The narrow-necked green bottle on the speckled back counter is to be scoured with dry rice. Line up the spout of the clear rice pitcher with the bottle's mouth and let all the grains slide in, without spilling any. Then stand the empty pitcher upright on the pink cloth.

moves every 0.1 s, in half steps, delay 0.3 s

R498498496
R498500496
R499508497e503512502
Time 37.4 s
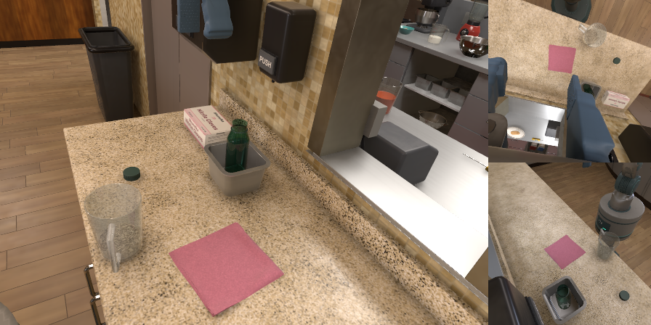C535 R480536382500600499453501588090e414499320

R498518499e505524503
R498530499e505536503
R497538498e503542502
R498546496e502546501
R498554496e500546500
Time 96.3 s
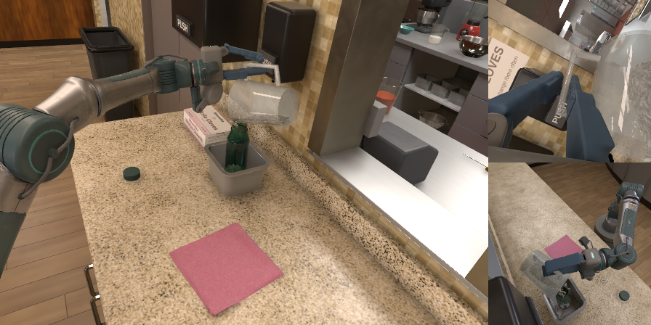C535 R516572458596481521521598492013e416573356

R517494518486508510500
R535496549461518528500
R542498560449520536500
R542504557449516536500
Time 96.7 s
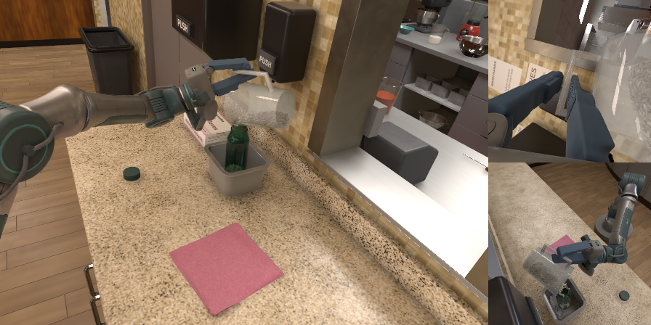C535 R512573451590463523534593514013e416571354

R531506541460510526500
R514502519477504514500
R494494491502498497500
R474484462526490481500
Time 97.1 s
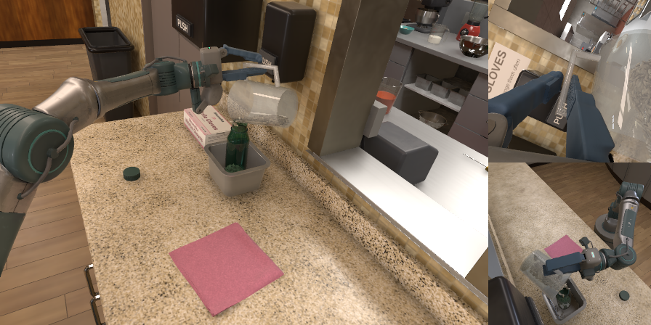C535 R521574463598494516509597478013e420582366

R460482444541484469500
R454488435550482463500
R456496439551482464500
R472500461535488475500
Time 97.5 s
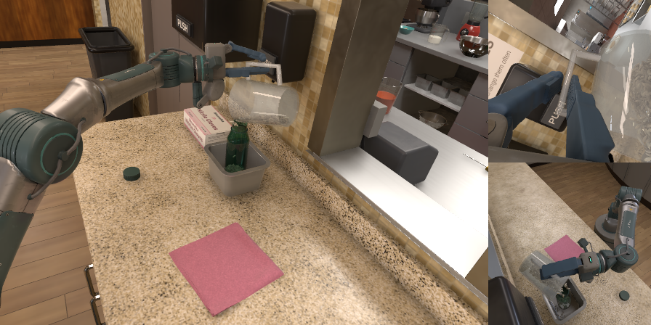C535 R518573460597487519516598485013e417575358

R496496488510498492500
R523494524480512513500
R539496551459518531500
R542500560450518537500
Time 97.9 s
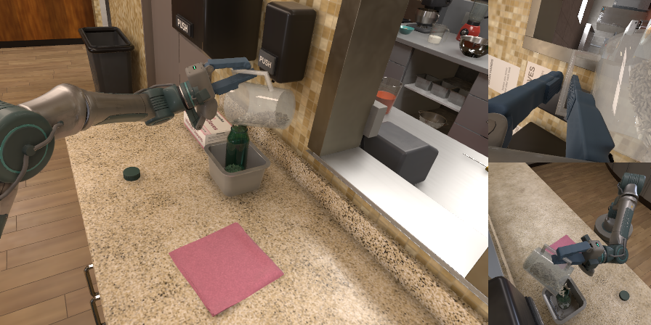C535 R511572451590462523535592515013e416571353

R541504555450516534500
R529506537462510526500
R511502516
R488492485507496493500
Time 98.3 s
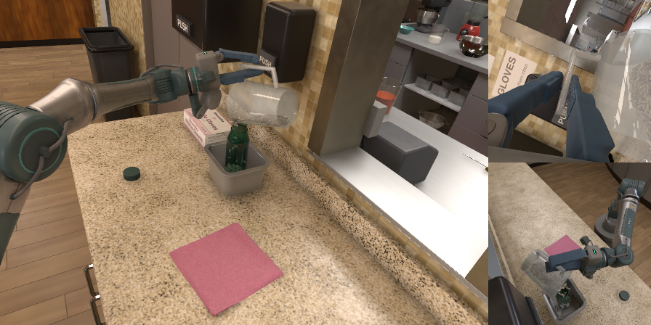C535 R519573461598488518515598485013e419579363

R469482459529490476500
R457482442545484467500
R455490433551480464500
R460498439548482466500
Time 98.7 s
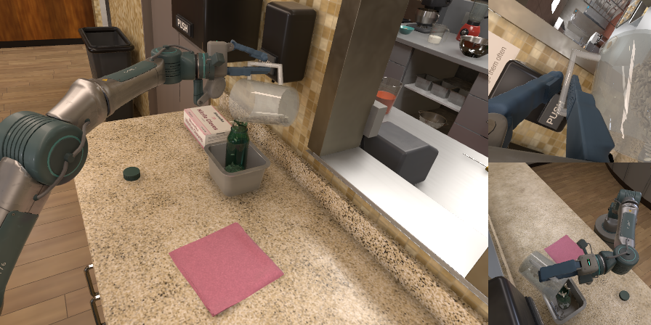C535 R520574463598493517511597478013e418578362

R478498464530490479500
R499496497505500496500
R526494533475512517500
R541496555455518530500
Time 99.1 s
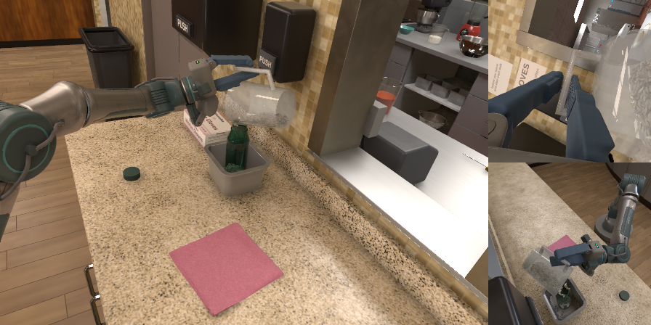C535 R512572452591466523532594510013e415571353

R543502558449520536500
R539506551452516534500
R525504532467508522500
R508498510
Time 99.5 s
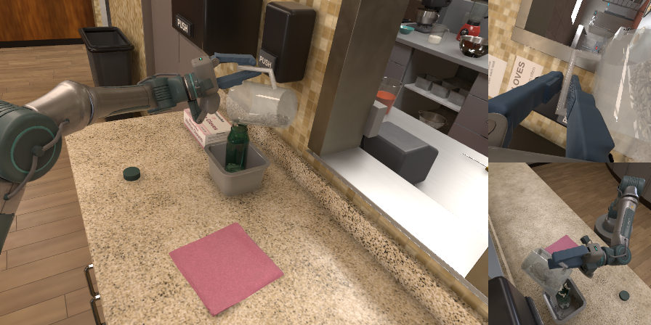C535 R517573459596481520521597492013e418577360

R485490479512494489500
R467484455532488475500
R456484439545484467500
R455490433551482464500
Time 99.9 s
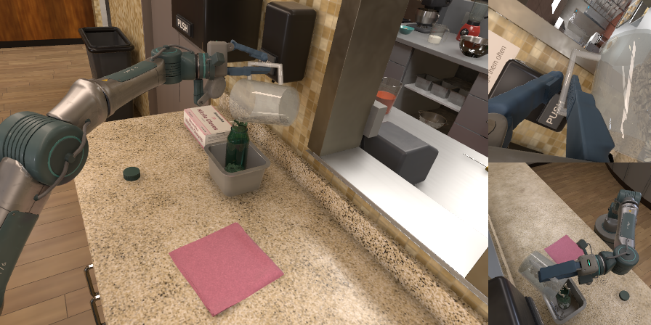C535 R522574464599497516508596474013e419581365

R462498445546484468500
R480498471526490481500
R505496503499502502500
R531494536470514521500
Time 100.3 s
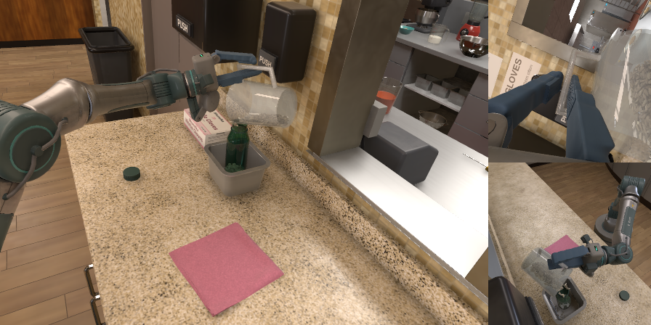C535 R512572453592468523531595507013e415571353

R534494548462516526500
R518494531475508517500
hold
hold
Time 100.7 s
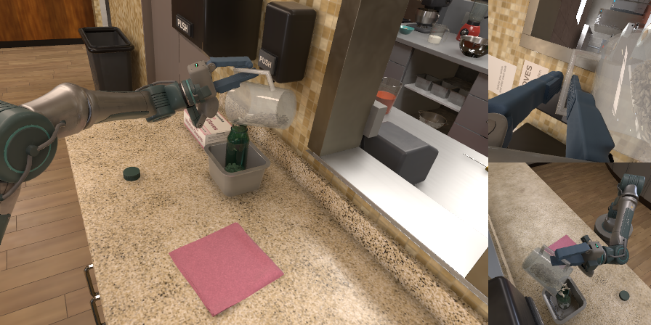C535 R515572456594474521527596500013e417574357

hold
R501496498
hold
hold
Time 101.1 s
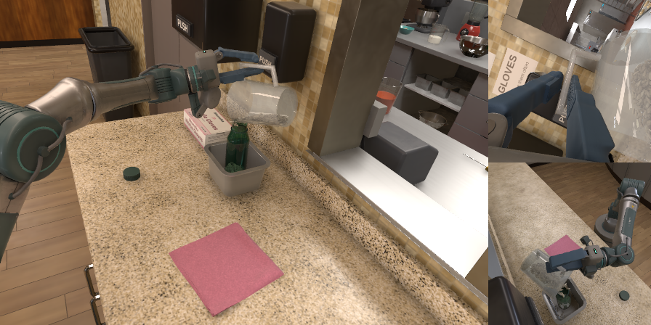C535 R516572458596480521522597493013e417574358

hold
hold
R514502516480506513500
R529508537460512526500
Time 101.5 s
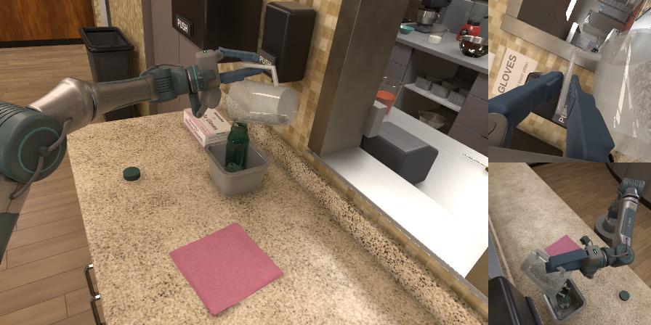C535 R516572459596480521522597493013e417574358

R528508542458510528500
R512504522
R494490491503496495500
R474482462525490480500
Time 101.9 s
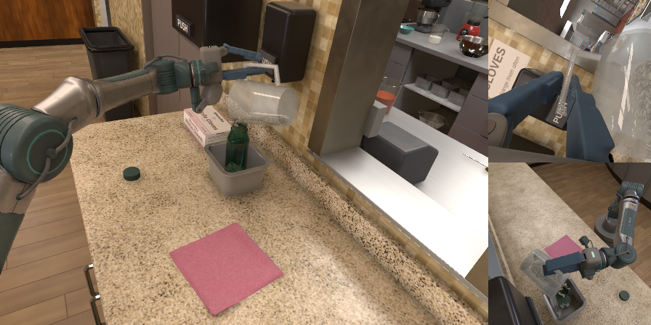C535 R520574463598496518508597475013e420582366

R462482445539486472500
R455488436548482466500
R457496437551482464500
R472498458536486473500
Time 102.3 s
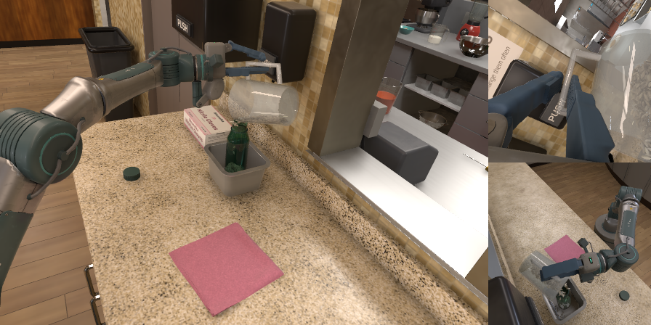C535 R518573461597489521515597482013e417575358

R491496487514496490500
R518494521484510511500
R535496549460518529500
R543500558449518536500
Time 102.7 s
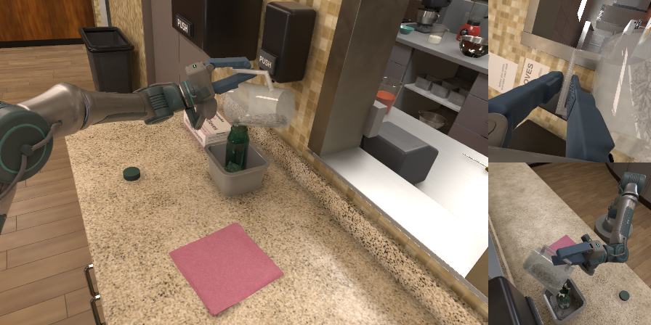C535 R511573452589463526535593512012e415570352

R541504555450516534500
R530506538462512526500
R513502517480504513500
R494494491502498497500
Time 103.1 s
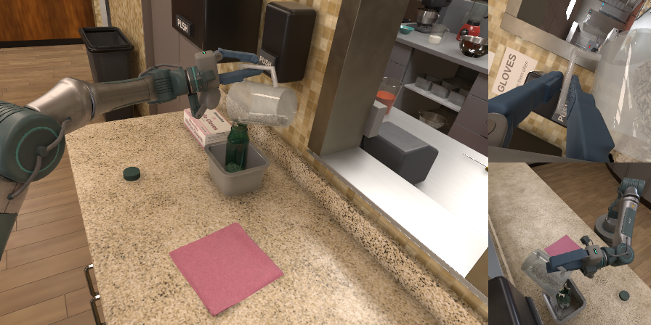C535 R518573461597489521515597483013e419579362

R474484462525490480500
R462482448540486471500
R455488436548482466500
R457496437551480464500
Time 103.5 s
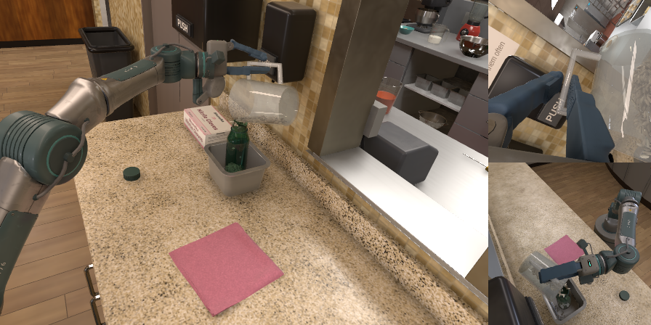C535 R520574464598496518509596474013e418578362

R470498457536486473500
R492498486514496490500
R519494522483510513500
R537496550460518529500
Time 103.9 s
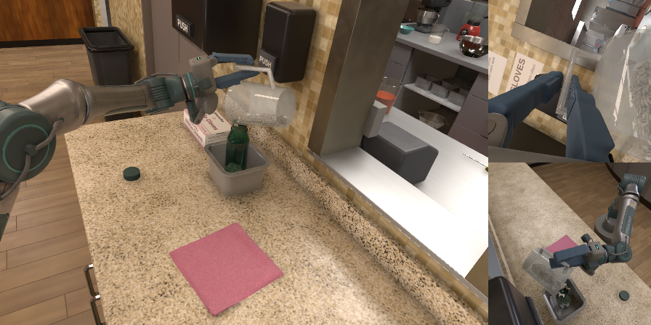C535 R511573452590466526533594509012e415570352

R543498558450520534500
R541504555450518534500
R529506540461512528500
R512502519480504513500
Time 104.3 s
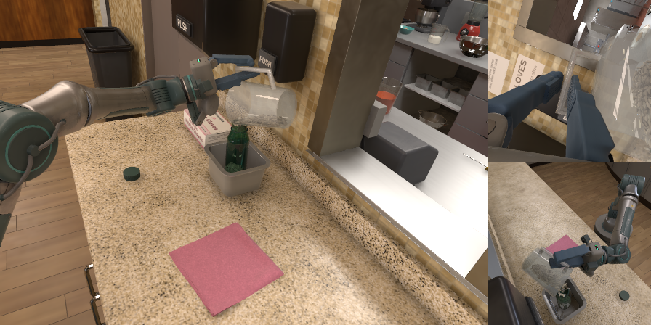C535 R516573458595480522522597492012e417575359

R494494491503496495500
R476484463525490480500
R462482445540486471500
R454488438548482466500
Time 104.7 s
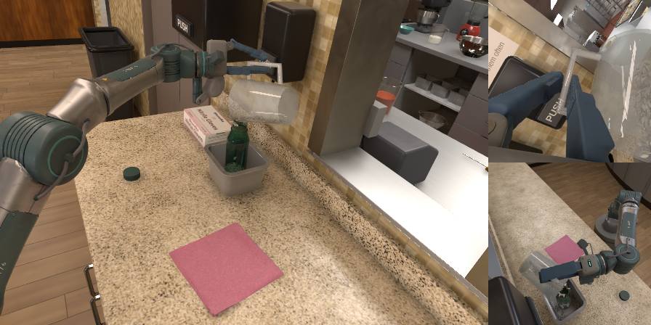C535 R521574466599499517506595470012e420582366

R457496437551480464500
R472498458535486475500
R492498486
R519494522484510511500
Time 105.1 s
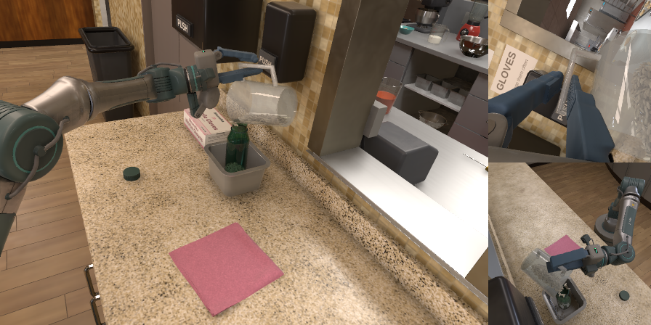C535 R513572455593473525528596499012e415570353

R537496550460518529500
R543498558449520536500
R539504553450518534500
R529506540462512526500
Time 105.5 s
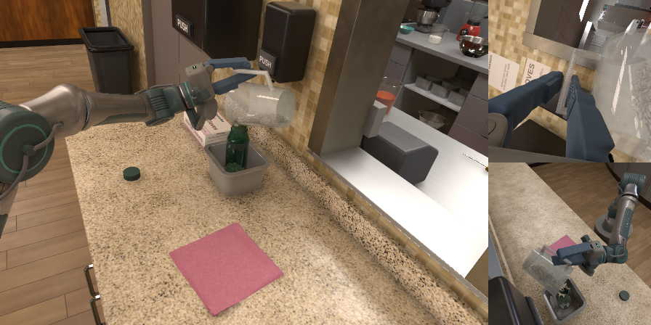C535 R513573455593471524530595502012e416573356

R513502520480504513500
R494494491502498497500
R474486462525490480500
R461482447540484471500
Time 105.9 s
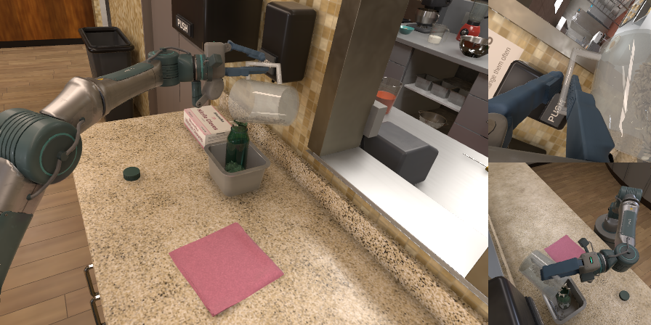C535 R521574465599500517506595470012e420584367

R455488436548480466500
R458496435550480466500
R472500458536486473500
R492496486514496490500
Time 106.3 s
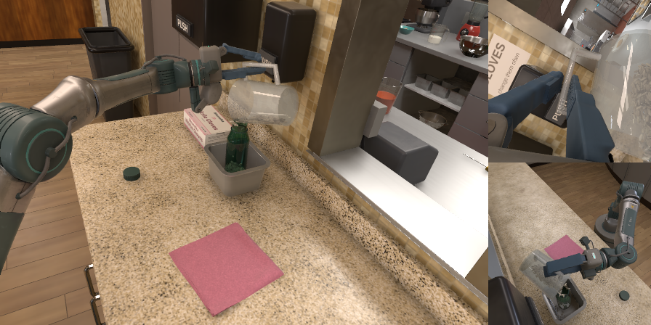C535 R515572458595481523522597490012e416572355

R519494522484510511500
R535494549460518529500
R542500560451520535500
R541504555451518535500
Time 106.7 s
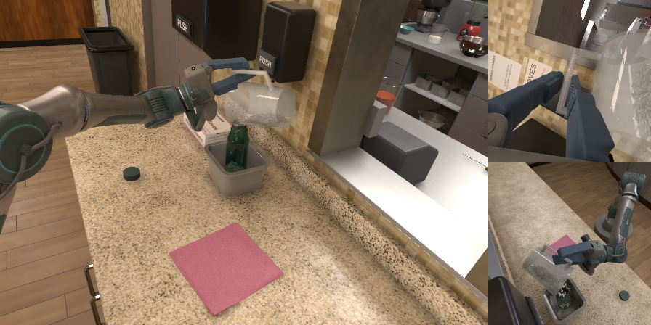C535 R511573453590464526534593509012e416571353

R532508539460512526500
hold
R494494491502498497500
R473484464525490480500
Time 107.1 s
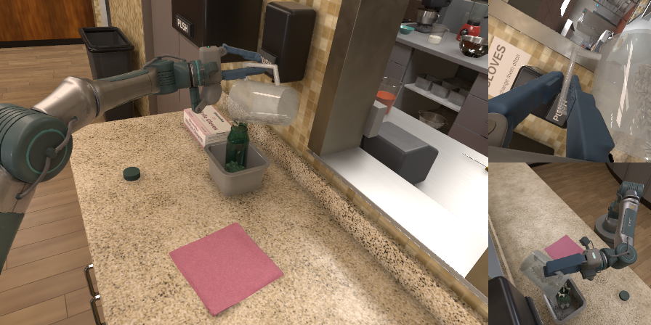C535 R520574464598496518509596475012e420582366

R461482447540486471500
R455488436549482465500
R457496437550480466500
R472500458535484475500
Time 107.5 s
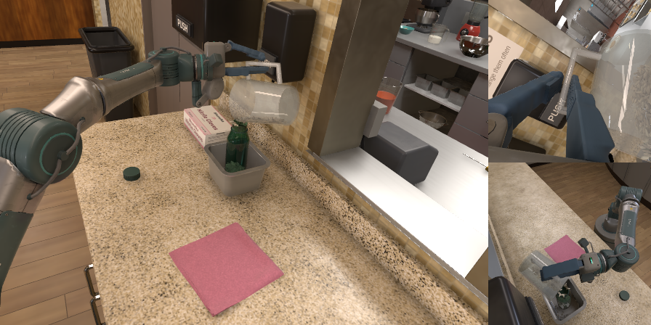C535 R518573462597488521516597481012e417575358

R492498486514496490500
R519494522484510511500
R537496550460518529500
R542498557451520535500
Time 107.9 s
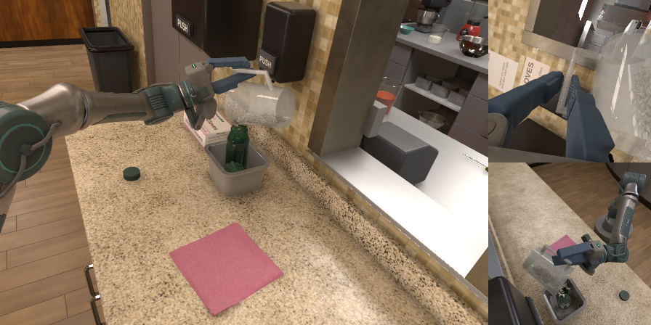C535 R510573452589463526535593511012e415570352

R541504555452518534500
R531506541461512525500
R514502519477504514500
R492494490502498497500
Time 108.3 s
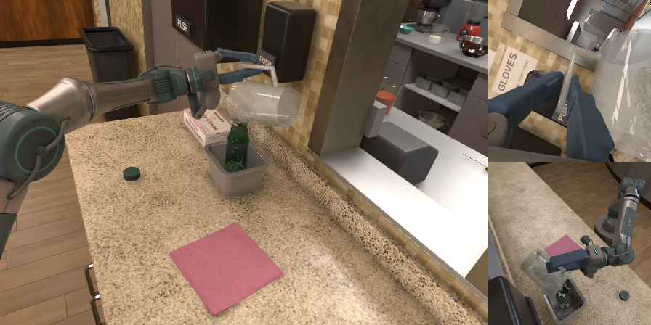C535 R518573461597488520516597483012e418579363

R473484464526490481500
R462484448540484471500
R457488437548482466500
R457496437551480464500
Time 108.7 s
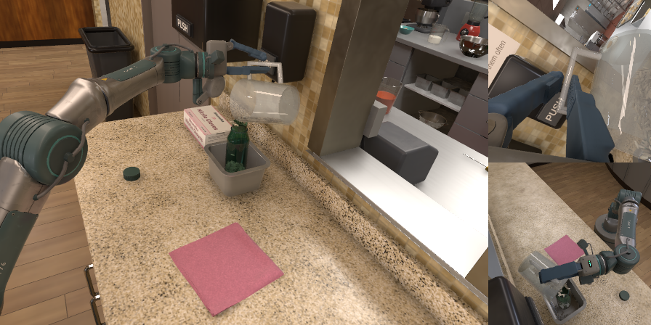C535 R520574464598495518510596473012e418579362

R470498457536486473500
R491498485514496490500
R519494522483510513500
R535494549461518528500
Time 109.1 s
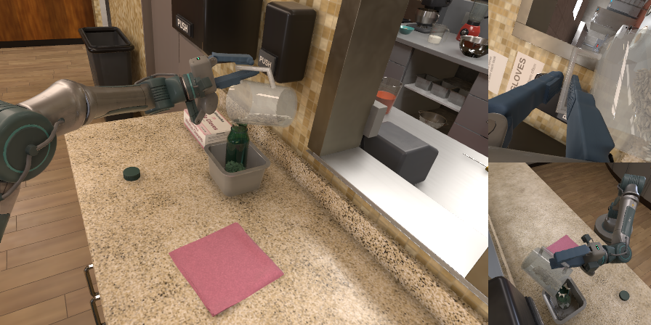C535 R511573453590465526534594508012e415570352

R528494542466512524500
R510496518
R499494497497500501500
hold
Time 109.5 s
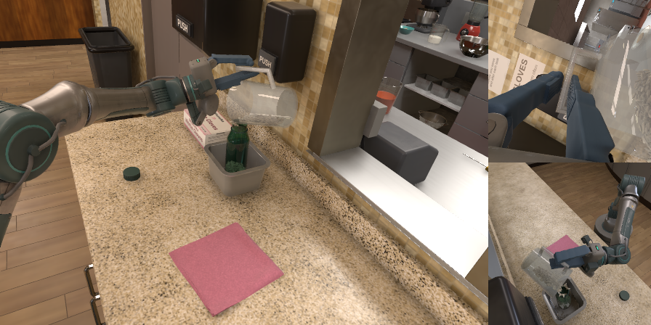C535 R515572458595478523524597492012e417574358

hold
hold
hold
hold
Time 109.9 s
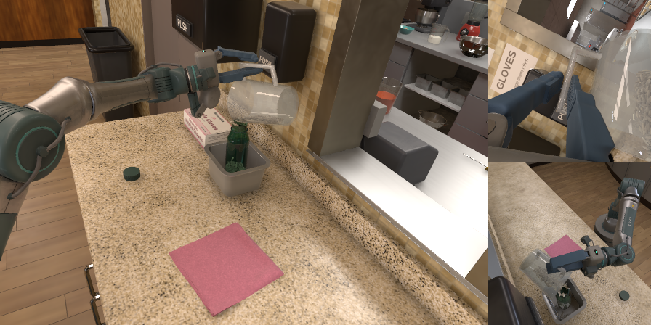C535 R516572459595481523522597490012e417574358

hold
hold
R516500515479504515500
R531506534460506529500
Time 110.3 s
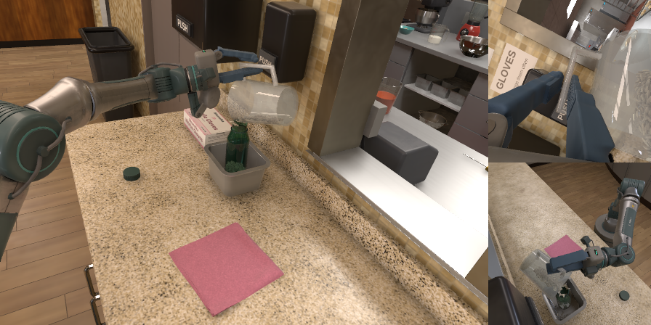C535 R516572460595481523522597490012e417574358

R529506537460504529500
hold
R491492487503496495500
R472484461527490479500
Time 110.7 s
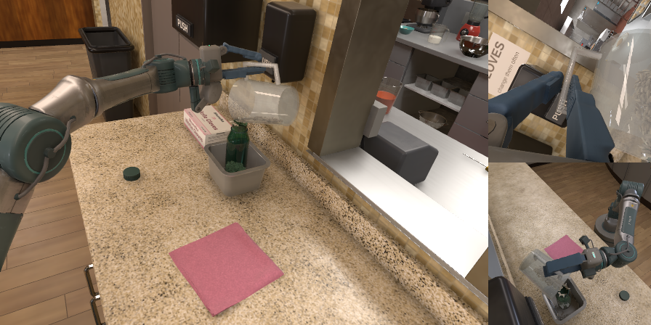C535 R520574464598498521508596472012e419580364

R460482444541484469500
R455488436549480465500
R457496437549480465500
R471498460534486476500
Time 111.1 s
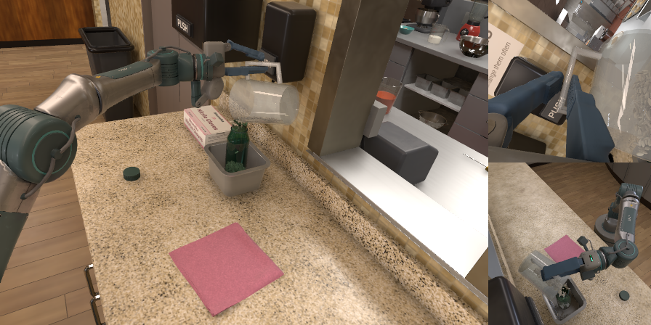C535 R517573461596490526515597480012e416573356

R492498490511498493500
R522494526481512514500
R539496551457520530500
R543500558449520536500
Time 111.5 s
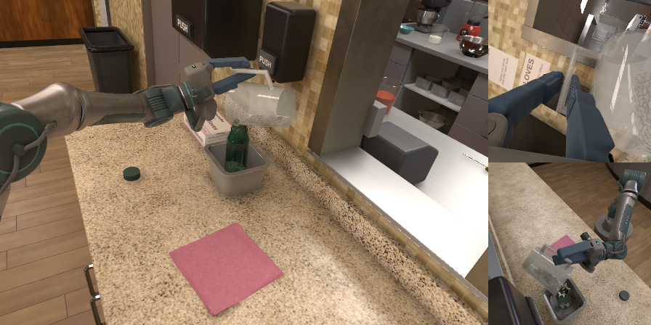C535 R510573452588464531535593509012e415568350

R540506556450518534500
R528506539463510524500
R511502516
R489490484507496493500
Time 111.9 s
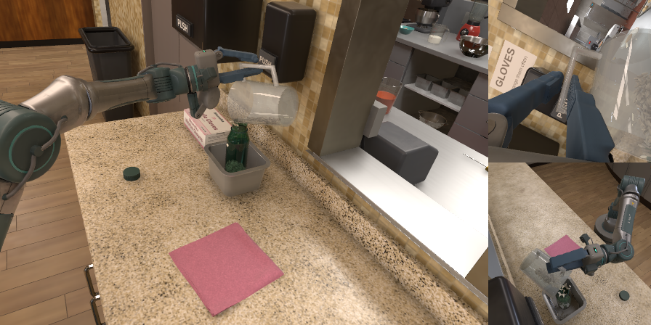C535 R518573462597491524514597479012e418577361

R472482458528490478500
R460482444541484469500
R455490436549480465500
R458498440550480466500
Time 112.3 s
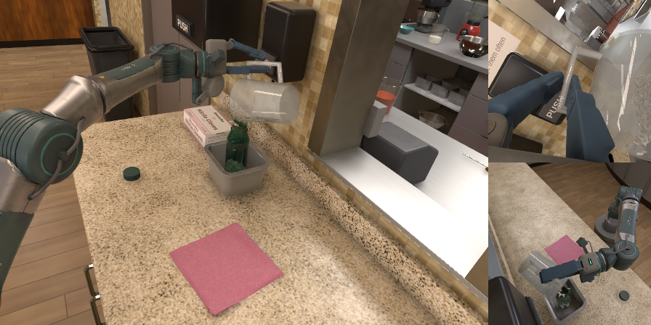C535 R519573464597497523510596472012e418576359

R474500462533486478500
R497496493508498495500
R524492529479512515500
R539496553457520530500
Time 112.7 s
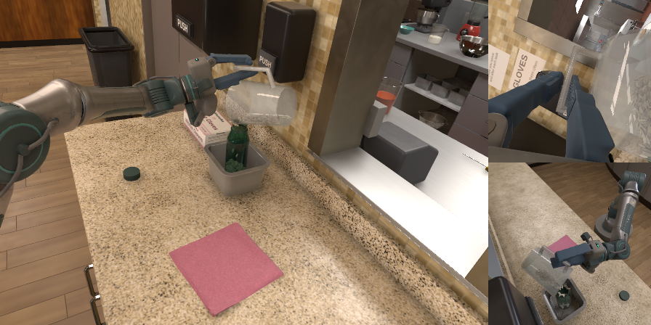C535 R510573453589466531534594507012e415568349

R542502560449520536500
R539506553450518534500
R525506535466510524500
R510502514485504509500
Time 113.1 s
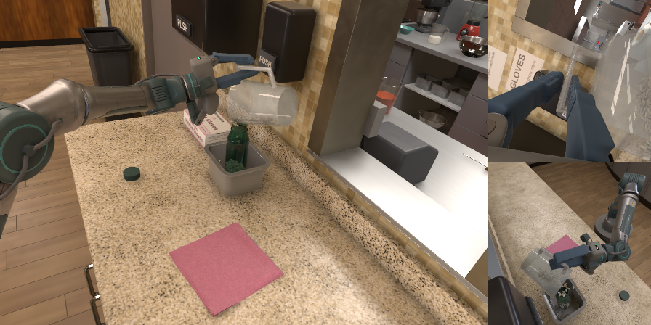C535 R516573460595483527521597487012e417574357

R488490481508496491500
R470482457528488478500
R457482442544482468500
R455490436551480464500
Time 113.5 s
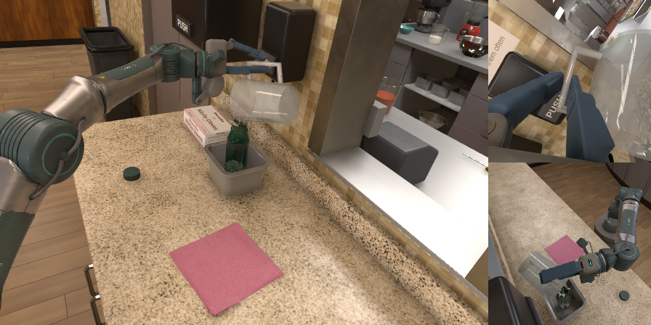C535 R520574466598501521506595468012e419579363

R461498442548480466500
R476500466530488479500
R498496496505500496500
R525494532475514517500
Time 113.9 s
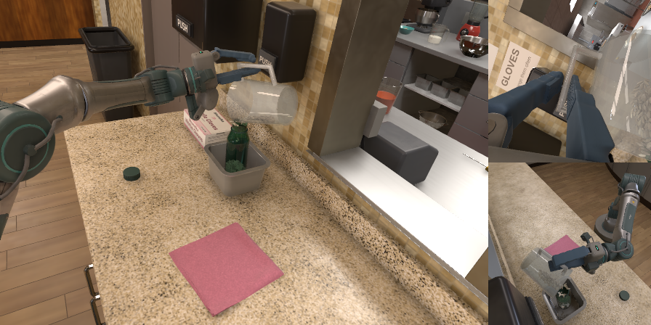C535 R512572455591472530530595500012e415569350

R541496555456520532500
R545500559450520537500
R539508553452516534500
R525506532467510522500
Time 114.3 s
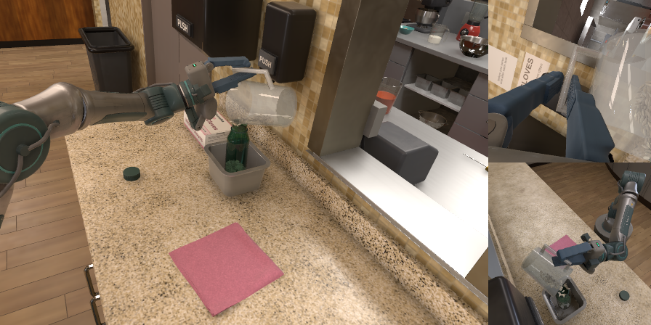C535 R513572456593475528528596496012e416572354

R506500509
R485488479511494490500
R468482456531486477500
R459484441544482468500
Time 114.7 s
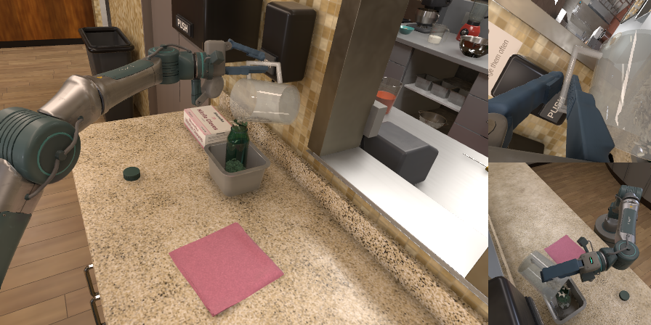C535 R521574466598501521506594467012e420581365

R456492434550480463500
R462498445546482465500
R477500469529488480500
R502496501503500499500
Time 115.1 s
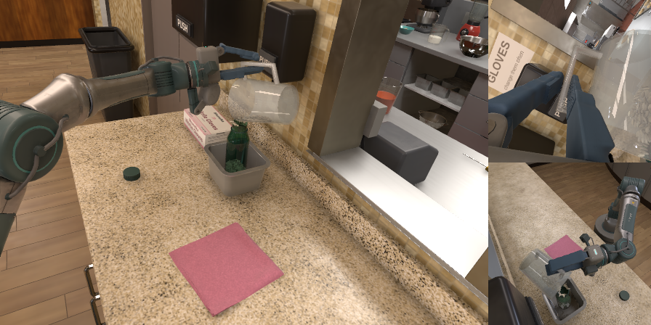C535 R514572458594480529524597490012e415570352

R528494534474514519500
R541496555454522532500
R542504560449520536500
R538506552452516534500
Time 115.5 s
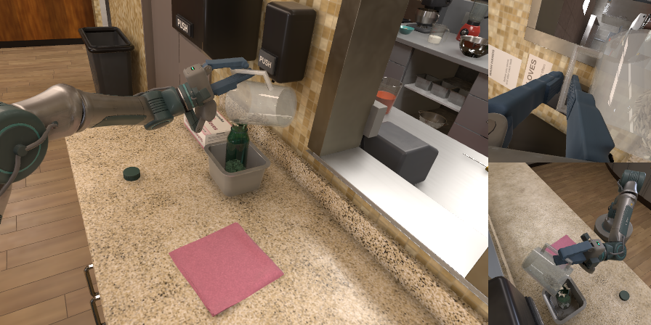C535 R511572454589467530533594504012e415570352

R523506531470510521500
R505500508489502507500
R483488475513494487500
R466480452532486475500
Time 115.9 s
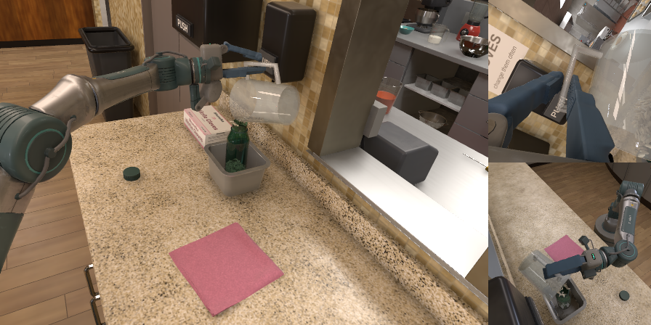C535 R520574465598500522507595469012e420581365

R458484440545482467500
R456494434551480464500
R464500449546480468500
R479498473526488481500
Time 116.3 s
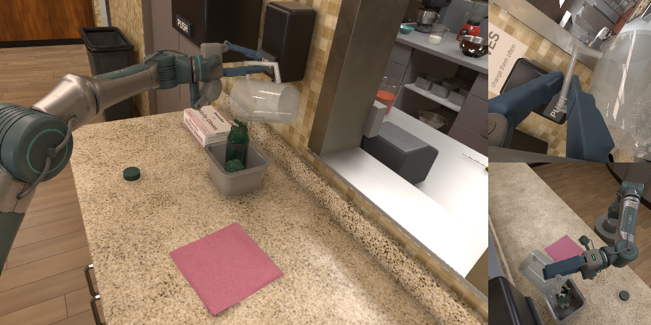C535 R516572460595487527519597482012e416572354

R504494505497502501500
R529494537470516521500
R543498556454522532500
R543504558449520536500
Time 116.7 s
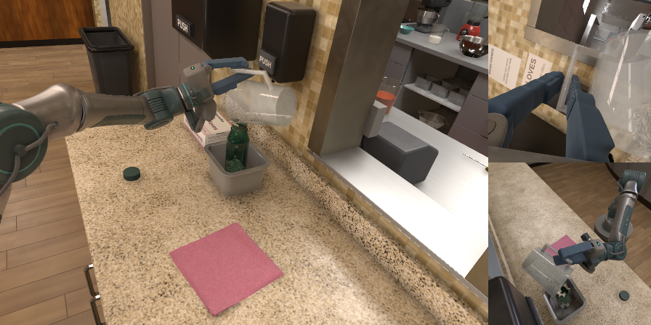C535 R510572453588463531536593508012e415569350

R537508550454516532500
R521504527471510520500
R504498505492502505500
R481488474516492486500
